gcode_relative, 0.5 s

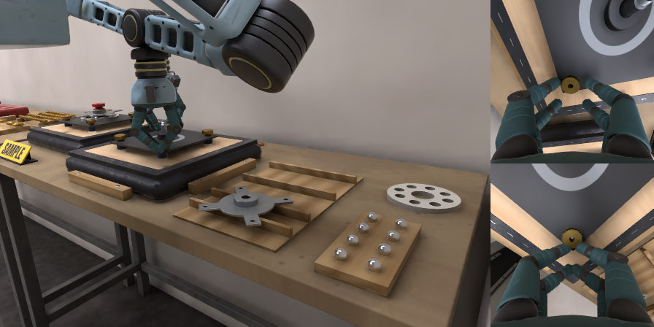R 262 -114 83, 0 -1 -100, 70 -72 0, 5, tips 17 -9 128, 19 12 129, -19 5 126, -19 -5 126. L 429 67 85, 0 1 -100, -98 21 0, 34, tips 18 25 131, 19 -25 131, -19 -24 131, -19 24 131. Base. Camera -182 -669 255, 76 58 -30, 60 -80 -3

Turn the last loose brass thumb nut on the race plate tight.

T1 G91 G1 X-3.1 Y-4.7 Z-2.0 A-0.6 B0.4 C-0.5 S0.2
T1 M100 (middle) 0.0 -1.1 -0.5
T1 M100 (ring) 0.0 1.2 -0.5
T2 G91 G1 X0.1 Y0.3 Z-0.1 A0.0 B0.0 C0.0 S34.1
